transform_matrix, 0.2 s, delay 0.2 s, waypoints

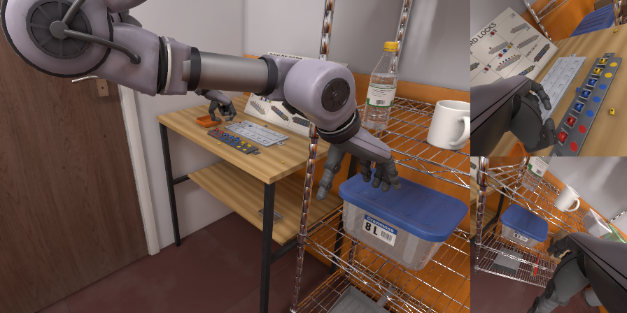R 167 -271 969, 0 0 -100, 100 0 0, 96, tips 15 -12 123, 26 105 124, 5 106 125, -16 106 122, -40 102 103. L 204 430 853, 2 1 -100, -98 22 -2, 6, tips 16 -31 108, 22 -62 109, 5 -44 74, -11 -40 66, -27 -38 60. Base. Camera -213 -615 1273, 36 81 -45, 91 -41 -1
right matrix: 0.001 1.000 -0.001 0.167 1.000 -0.001 0.000 -0.271 0.000 -0.001 -1.000 0.969; gripper: 0.096; thumb: 0.015 -0.012 0.123; index: 0.026 0.105 0.124; middle: 0.005 0.106 0.125; ring: -0.016 0.106 0.122; little: -0.040 0.102 0.103
left matrix: -0.215 -0.976 0.025 0.204 -0.976 0.216 0.009 0.430 -0.014 -0.023 -1.000 0.853; gripper: 0.006; thumb: 0.016 -0.031 0.108; index: 0.022 -0.062 0.109; middle: 0.005 -0.044 0.074; ring: -0.011 -0.040 0.066; little: -0.027 -0.038 0.060
base: 0.000 0.000 0.000

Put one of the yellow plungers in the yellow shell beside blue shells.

right matrix: 0.000 1.000 0.003 0.167 1.000 -0.001 0.007 -0.271 0.007 0.003 -1.000 0.969
left matrix: -0.557 -0.831 0.002 0.179 -0.831 0.557 0.001 0.381 -0.002 -0.001 -1.000 0.845; gripper: 0.007; index: 0.023 -0.061 0.109; ring: -0.012 -0.040 0.065; little: -0.027 -0.038 0.059
